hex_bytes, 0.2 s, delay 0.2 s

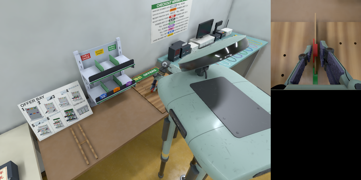R 125 927 1052, -43 85 -31, -59 0 81, 21. Base. Camera 983, -3 66 75, 100 5 0

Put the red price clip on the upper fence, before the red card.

7F88007F97F680D80FFFB800800800
